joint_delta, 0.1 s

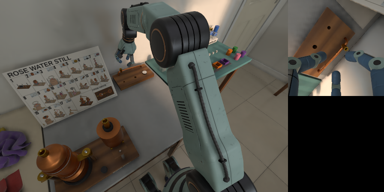R joints 9 31 66 11 59 -23, 638 -67 169, 25 9 -96, 95 15 27, 40, tips 0 -28 147, 24 14 147, -24 14 147. Torso joints 184. Base. Camera 43 170 627, 53 -33 -78, -52 -85 0

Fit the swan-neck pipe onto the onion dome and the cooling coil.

R518580405519498528501t500500500i500501500m500500500 B500500500
